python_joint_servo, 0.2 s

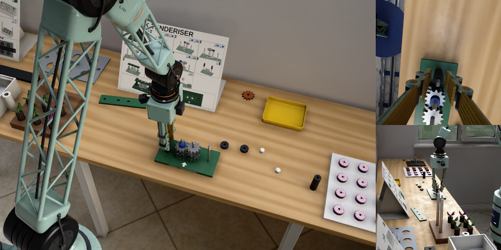R joints 18 23 133 0 24 72, 530 -160 79, 0 0 -100, 100 0 0, 36. Torso joints 19. Base. Camera -312 -502 1265, 61 19 -77, 31 -95 1
arm.servo_j([0.308, 0.398, 2.324, -0.003, 0.421, 1.265])
arm.gripper.move(0.036)
torso.move(0.019)
base.move(0.000, 0.000, 0.000)

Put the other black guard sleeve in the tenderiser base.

arm.servo_j([0.308, 0.383, 2.319, -0.003, 0.441, 1.265])
